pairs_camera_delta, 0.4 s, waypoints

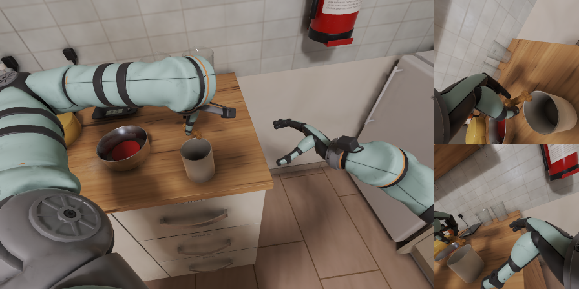R 137 -6 508, -90 20 38, 12 -73 67, 81, tips 13 -20 98, 18 99 98, 4 100 99. L -69 -45 528, -15 68 72, 8 74 -67, 12, tips 13 -21 104, 13 -55 105, 6 -37 53. Camera 502, -8 -69 -72

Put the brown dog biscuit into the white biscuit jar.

R: position x=+0 y=+0 z=+1 rotation rx=+0.0 ry=+0.0 rz=+0.0 thumb thumb_x=+0 thumb_y=+0 thumb_z=+0 index index_x=+0 index_y=+0 index_z=+0 middle middle_x=+0 middle_y=+0 middle_z=+0 | L: position x=+4 y=+15 z=-12 rotation rx=-1.6 ry=-3.8 rz=+4.7 grip=-12 thumb thumb_x=+1 thumb_y=-11 thumb_z=-3 index index_x=+2 index_y=+10 index_z=-3 middle middle_x=+0 middle_y=+0 middle_z=+0
